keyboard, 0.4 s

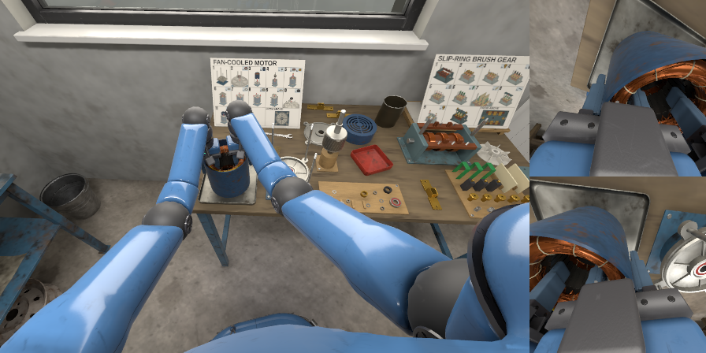R -80 666 568, -1 100 -2, 97 1 24, 41. L -198 667 542, 0 100 0, 98 0 22, 41. Base. Head -13 53. Camera 772, 0 80 60, 100 0 0

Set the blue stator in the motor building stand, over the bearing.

R> r41 x9 L> r40 x10
